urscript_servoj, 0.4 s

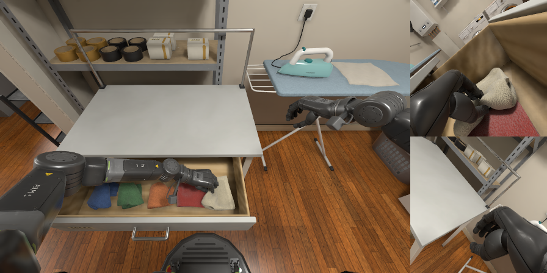R joints 43 74 -40 110 77 -45 3, 494 -318 974, 21 12 -97, 86 46 24, 18, tips 15 31 125, 21 63 126, 4 63 125, -13 63 122, -27 65 109. L joints 60 28 -109 84 -35 17 83, 353 -26 690, 0 -33 -94, 1 94 -33, 8, tips 18 -30 125, 22 -53 126, 4 -53 126, -13 -52 121, -28 -49 110. Torso joints 300. Base. Head 0 49. Camera 87 -2 1385, 63 0 -77, 0 -100 0
servoj([0.7425, 1.2879, -0.6922, 1.9214, 1.3457, -0.7871, 0.0483]) # right
rq_move(208) # right
set_thumb([0.015, 0.031, 0.125]) # right
set_index([0.021, 0.063, 0.126]) # right
set_middle([0.004, 0.063, 0.125]) # right
set_ring([-0.013, 0.063, 0.122]) # right
set_little([-0.027, 0.065, 0.109]) # right
servoj([1.0492, 0.4957, -1.9008, 1.4698, -0.6030, 0.3004, 1.4545]) # left
rq_move(234) # left
set_thumb([0.018, -0.030, 0.125]) # left
set_index([0.022, -0.053, 0.126]) # left
set_middle([0.004, -0.053, 0.126]) # left
set_ring([-0.013, -0.052, 0.121]) # left
set_little([-0.028, -0.049, 0.110]) # left
set_torso([0.300])
set_base([0.000, 0.000, 0.0000])
set_head([-0.0014, 0.8486])

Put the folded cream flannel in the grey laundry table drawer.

servoj([0.7430, 1.2874, -0.6923, 1.9222, 1.3444, -0.7881, 0.0497]) # right
rq_move(209) # right
set_ring([-0.012, 0.064, 0.122]) # right
set_little([-0.028, 0.066, 0.109]) # right
servoj([1.0515, 0.4835, -1.9040, 1.4649, -0.6020, 0.2937, 1.4591]) # left
rq_move(255) # left
set_thumb([0.017, -0.054, 0.118]) # left
set_index([0.020, -0.041, 0.122]) # left
set_middle([0.004, -0.047, 0.123]) # left
set_ring([-0.012, -0.052, 0.121]) # left
set_little([-0.027, -0.050, 0.109]) # left
set_base([0.000, 0.000, -0.0002])
